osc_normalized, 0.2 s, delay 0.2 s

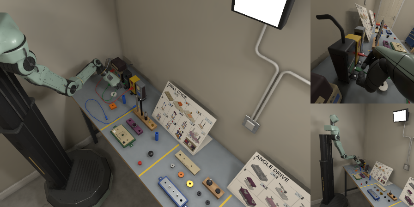R 407 484 54, 38 28 -88, 65 -76 3, 2, tips 24 40 129, 24 68 131, 8 55 76, -14 52 67. Base. Camera 741 -776 1379, -4 63 -77, 100 6 0

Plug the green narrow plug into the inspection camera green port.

[0.010, 0.011, 0.000, 0.000, 0.000, 0.000, 1.00, 0.004, -0.006, 0.006, 0.000, 0.006, 0.000, 0.000, 0.000, 0.000, 0.000, 0.000, 0.000, 0.000, 0.000, 0.000]
